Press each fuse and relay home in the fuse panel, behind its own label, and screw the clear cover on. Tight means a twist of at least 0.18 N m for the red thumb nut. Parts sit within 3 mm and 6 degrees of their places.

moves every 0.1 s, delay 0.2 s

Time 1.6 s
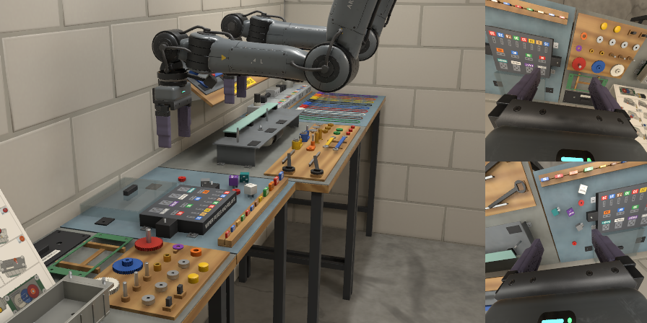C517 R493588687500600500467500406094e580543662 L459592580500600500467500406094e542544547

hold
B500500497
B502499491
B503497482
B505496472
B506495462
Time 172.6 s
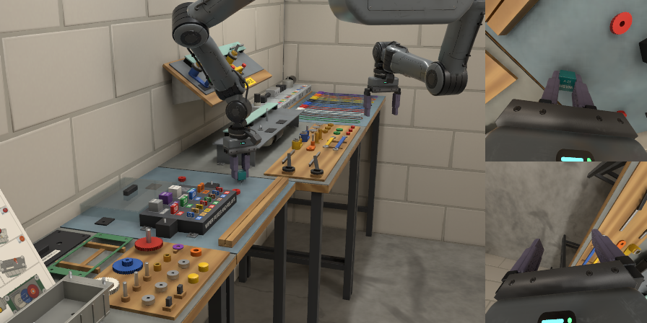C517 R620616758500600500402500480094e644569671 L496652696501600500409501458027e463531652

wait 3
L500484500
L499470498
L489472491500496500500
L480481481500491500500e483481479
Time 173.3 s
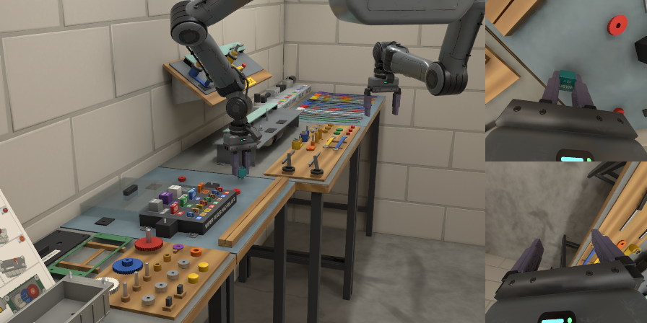C517 R620616758500600500402500480094e644570671 L496648696501600500409501458027e462529652

L471483469500487500500e480478470
L465482464500484500500e479475462
L463488461500483500500
L463495461500483500500
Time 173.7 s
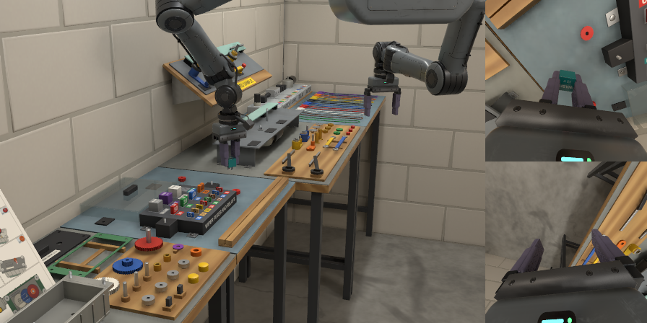C517 R620616758500600500402500480094e644569671 L486638686501600501417501444027e454520642

L463500462500482499500
L463502462500482500500
L464504463500483500500
L467506466500483500500
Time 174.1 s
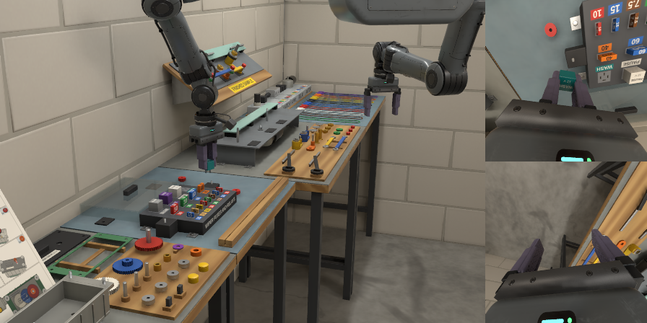C517 R620616758500600500402500480094e644569671 L469636669501600501435501424027e448511625

L474506473500484500500
L482507481500485500500
L490510490500488500500
L498511497500492500500
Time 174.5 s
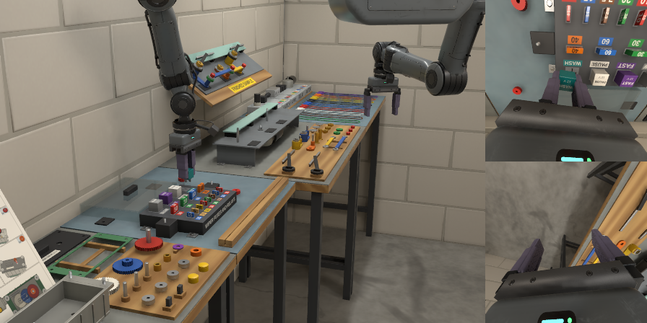C517 R620616758500600500402500480094e644569671 L456639655501600501457501410027e447505616

L501507501500496500500
L500502501
hold
hold
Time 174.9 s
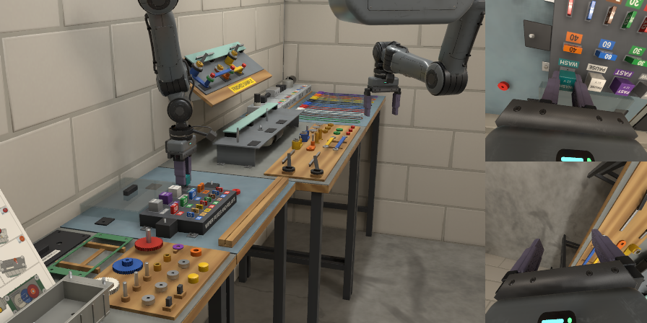C517 R620616758500600500402500480094e644569671 L455642654501600501467501406027e447507616

hold
L499501500
L498503500500499500500
L499505500
L501507500
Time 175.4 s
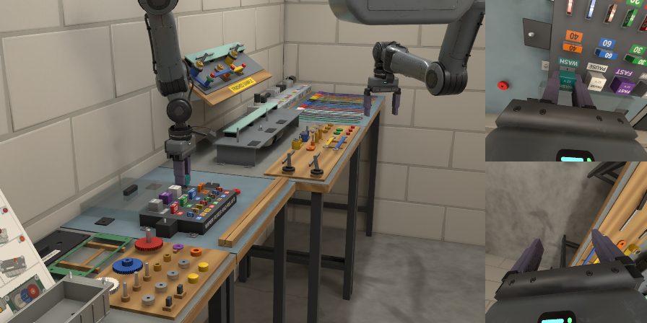C517 R620616758500600500402500480094e644569671 L454643654501600501467501406027e447507616

L501505500
hold
hold
L501507500
L501509500
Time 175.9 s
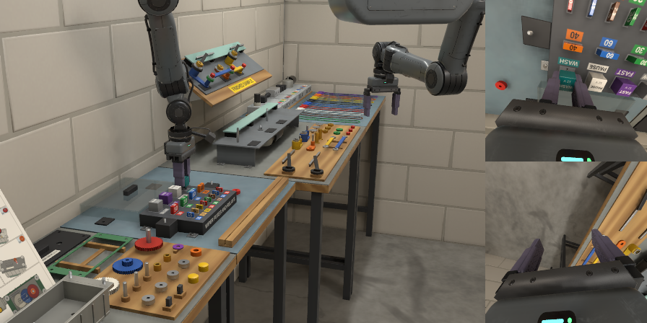C517 R620616758500600500402500480094e644569671 L454644654501600501467501406027e447508617

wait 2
L501503500
L501499500
L500498500
hold
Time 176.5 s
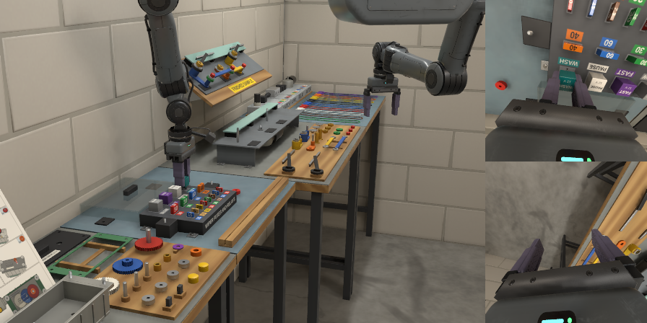C517 R620616758500600500402500480094e644570671 L454644654501600501467501406027e447508617

L499502501
L500506500
L501505500
hold
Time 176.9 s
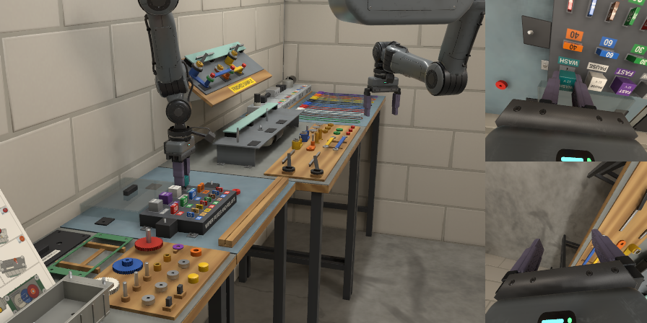C517 R620616758500600500402500480094e644570671 L454644654501600501467502406027e447508617

hold
L501507500
L501509500
hold
hold
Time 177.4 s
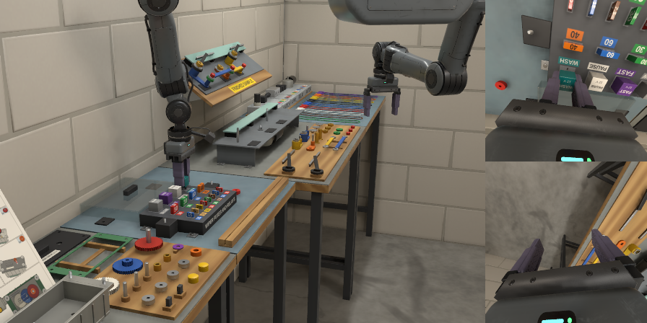C517 R620616758500600500402500480094e644569671 L454644654501600501467501406027e447508617

L501503499
L501499499
L502498499
hold
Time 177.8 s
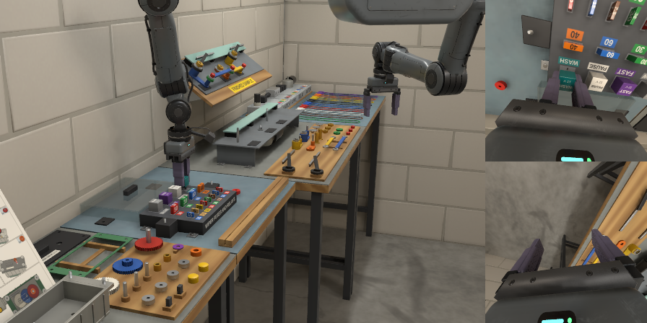C517 R620616758500600500402500480094e644570671 L454644654501600501467501406027e447508617

L501503500
L501506500
L501505500
hold
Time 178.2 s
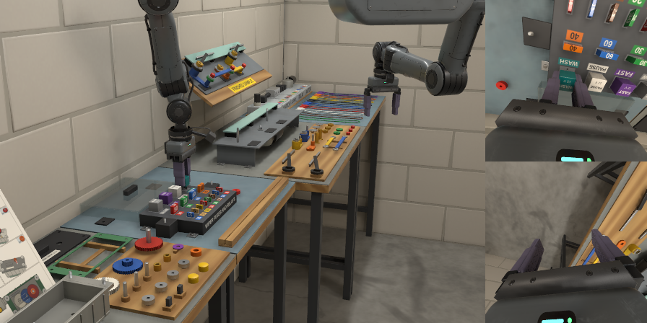C517 R620615758500600500402500480094e644570671 L454644654501600501467502406027e447508616

hold
L500504500
L499508500
L499512500
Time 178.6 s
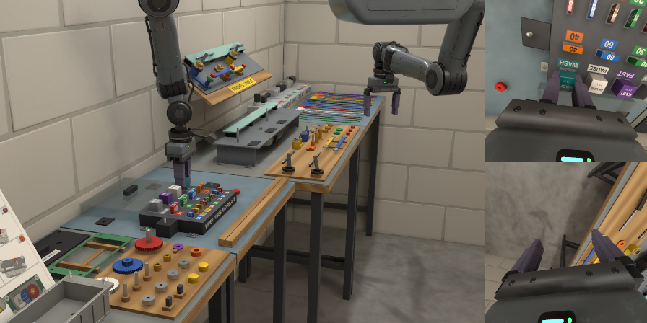C517 R620616758500600500402500480094e644569671 L454644654501600501467501406027e447509617

L500516500500500501500e503511509
L500516500e503511509
Le502508505
hold
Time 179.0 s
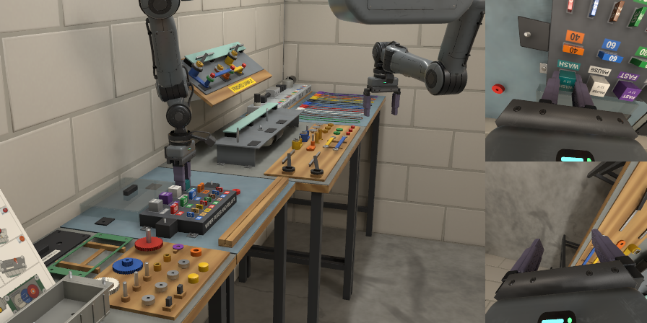C517 R619616758500600500402500480094e644569671 L454646654501600501467501406027e448510618

hold
L499505500
L499500500
L499499500
